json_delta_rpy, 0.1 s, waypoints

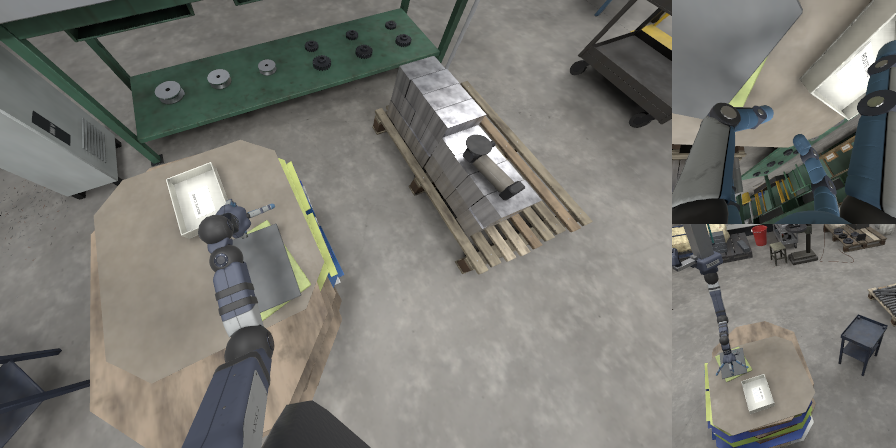R 301 463 584, 28 44 -85, 47 71 52, 39, tips 0 -28 146, 113 0 131, 0 28 146, -114 0 129. Base. Camera 245 29 1285, 30 20 -93, 57 -82 0

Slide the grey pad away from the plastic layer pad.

{"arm": {"position": {"x": 1.0, "y": 3.8, "z": 1.6}, "rotation": {"roll": 0.1, "pitch": -0.1, "yaw": -0.1}, "grip": 0.27, "thumb": {"thumb_x": 0.0, "thumb_y": 0.1, "thumb_z": 0.0}, "index": {"index_x": 3.0, "index_y": 0.0, "index_z": -3.0}, "middle": {"middle_x": 0.0, "middle_y": 1.0, "middle_z": -0.1}, "ring": {"ring_x": -0.1, "ring_y": 0.0, "ring_z": -0.1}}, "base": {"forward": 0.0, "left": 1.2, "turn_left": 0.0}}
